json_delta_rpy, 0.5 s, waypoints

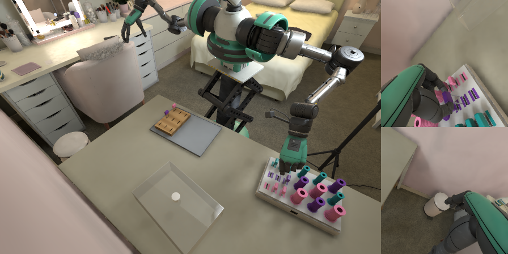R 382 -404 307, 0 0 -100, 100 0 0, 96, tips 15 -12 123, 21 106 124, 4 106 125, -13 107 122, -28 104 102. L 341 576 114, -7 19 -98, -94 -34 0, 11, tips 15 -29 124, 15 -64 125, 6 -45 63, -10 -43 56, -22 -42 50. Base. Camera 823 643 719, -42 -54 -73, -78 63 -2

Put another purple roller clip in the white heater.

{"right": {"position": {"x": 0.0, "y": -0.3, "z": -0.2}}, "left": {"position": {"x": -0.7, "y": -3.7, "z": -7.1}, "rotation": {"roll": -0.6, "pitch": -1.4, "yaw": -0.8}, "grip": 0.00, "thumb": {"thumb_x": 0.0, "thumb_y": -13.0, "thumb_z": -3.0}, "index": {"index_x": 2.4, "index_y": 11.7, "index_z": -4.4}, "middle": {"middle_x": 0.0, "middle_y": -0.1, "middle_z": 0.0}, "ring": {"ring_x": -0.1, "ring_y": -0.3, "ring_z": -0.1}, "little": {"little_x": 0.4, "little_y": 0.0, "little_z": -0.1}}}
